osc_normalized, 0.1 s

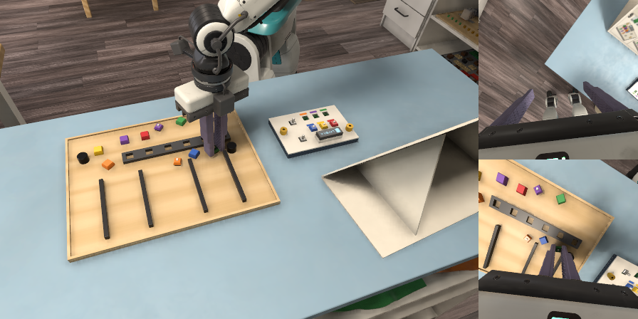R 107 -609 25, 0 -1 -100, 48 88 -1, 15. L 441 0 234, 0 0 -100, 0 -100 0, 128. Base. Camera 342 -1037 552, -25 60 -76, 91 41 3

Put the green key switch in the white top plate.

[0.006, 0.001, 0.068, 0.000, 0.000, 0.000, 0.92, 0.000, 0.000, 0.000, 0.000, 0.000, 0.000, -1.00, 0.000, 0.000, 0.000]
